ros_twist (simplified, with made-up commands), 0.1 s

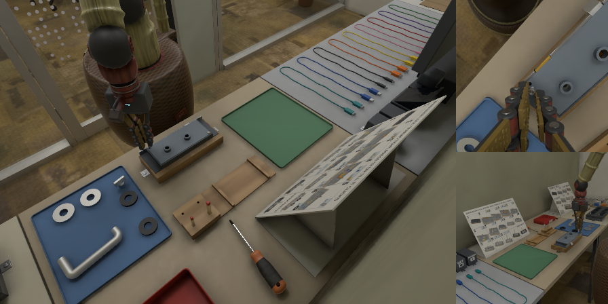R 334 -251 914, 0 0 -100, 83 56 0, 7. Base. Camera 826 -517 1479, -39 50 -77, 80 60 -1

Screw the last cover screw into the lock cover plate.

twist: {linear: {x: -0.001, y: -0.001, z: -0.020}, angular: {x: 0.01, y: -0.02, z: 0.03}}
gripper: {position: 0.000}
cmd_vel: {linear: {x: 0.000, y: 0.000}, angular: {z: 0.00}}
